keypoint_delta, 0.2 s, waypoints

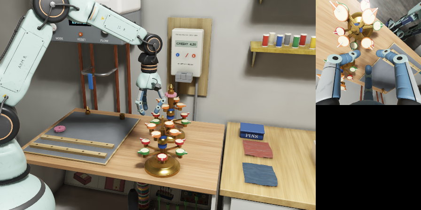R -35 447 1056, -2 100 -4, -99 -2 17, 44, tips 0 -30 147, 26 15 147, -26 15 147. Base. Camera 676, 0 38 93, 100 0 0

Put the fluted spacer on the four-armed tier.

R479539546502501501494499503t500499500i501501500m500500500 B500500500
